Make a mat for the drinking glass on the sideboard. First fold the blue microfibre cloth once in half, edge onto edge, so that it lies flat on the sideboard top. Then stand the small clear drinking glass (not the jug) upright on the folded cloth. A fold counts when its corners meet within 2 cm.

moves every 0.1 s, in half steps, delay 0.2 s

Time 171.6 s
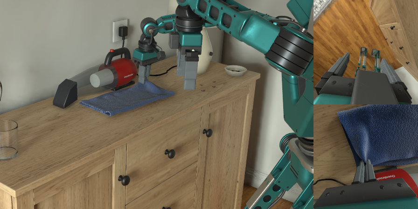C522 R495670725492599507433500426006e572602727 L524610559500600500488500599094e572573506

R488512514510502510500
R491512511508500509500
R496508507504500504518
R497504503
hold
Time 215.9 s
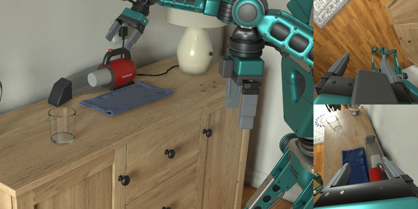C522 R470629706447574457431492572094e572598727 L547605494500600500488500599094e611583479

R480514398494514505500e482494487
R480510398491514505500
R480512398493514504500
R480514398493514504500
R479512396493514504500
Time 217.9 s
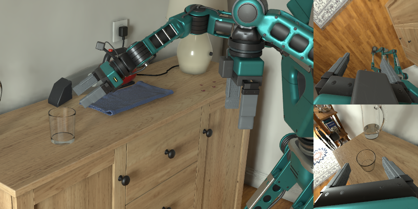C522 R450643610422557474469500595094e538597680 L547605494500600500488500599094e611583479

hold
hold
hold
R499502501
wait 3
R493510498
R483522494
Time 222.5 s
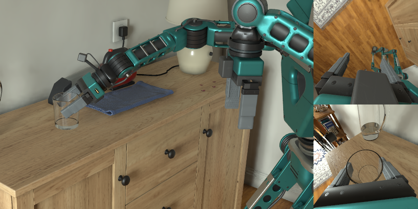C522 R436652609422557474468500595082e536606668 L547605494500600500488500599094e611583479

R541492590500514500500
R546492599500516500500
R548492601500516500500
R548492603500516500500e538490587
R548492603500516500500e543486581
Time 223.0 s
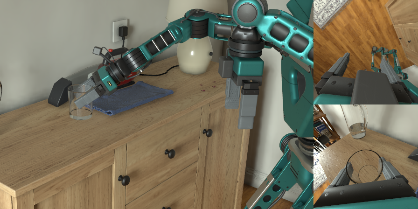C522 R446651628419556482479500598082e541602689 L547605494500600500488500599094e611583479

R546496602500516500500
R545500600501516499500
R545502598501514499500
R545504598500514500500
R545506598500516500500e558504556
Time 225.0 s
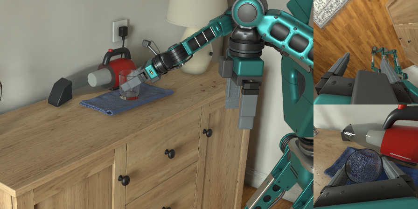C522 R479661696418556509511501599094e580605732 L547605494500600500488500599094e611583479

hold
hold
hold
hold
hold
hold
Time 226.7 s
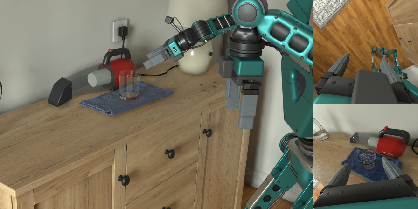C522 R500638692418556509511501599094e598604737 L547605494500600500488500599094e611583479

hold
R500500500
hold
hold
hold
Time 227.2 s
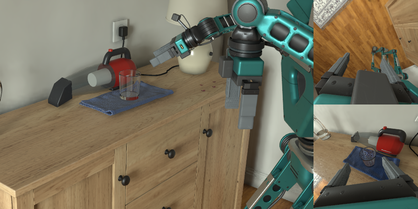C522 R504636691418556509511501599094e601605738 L547605494500600500488500599094e611583479

hold
hold
hold
hold
hold
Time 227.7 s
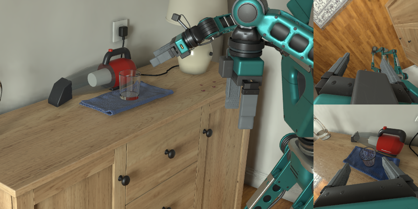C522 R504636691418556509511501599094e602605738 L547605494500600500488500599094e611583479

done
